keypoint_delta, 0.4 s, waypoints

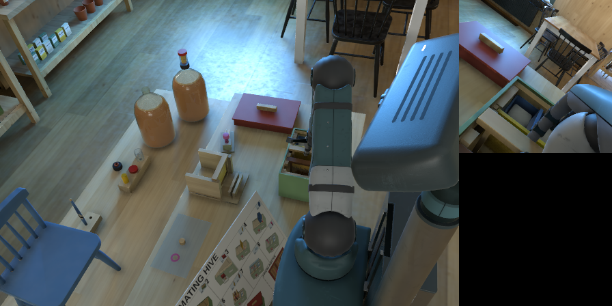R 195 1114 1011, -14 99 7, 31 -3 95, 6, tips 17 32 124, 16 62 126, 7 45 63. Base. Camera 2065, -6 74 67, 100 8 0

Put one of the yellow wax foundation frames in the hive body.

R501518500500499506497500494t501512497i502487495m500500500
